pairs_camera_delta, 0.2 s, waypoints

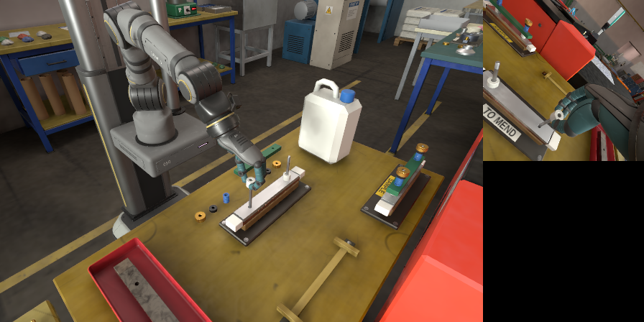R 19 42 572, 4 78 63, 72 41 -56, 11, tips 12 26 104, 21 50 105, 5 48 105. Base. Camera 497, 0 -81 -59

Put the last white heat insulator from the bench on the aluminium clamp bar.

position x=+0 y=+14 z=+10 grip=-11 thumb thumb_x=+2 thumb_y=+11 thumb_z=-3 index index_x=-2 index_y=-7 index_z=-2 middle middle_x=-1 middle_y=-4 middle_z=-2 | base forward=+0 left=+0 turn_left=+0.0
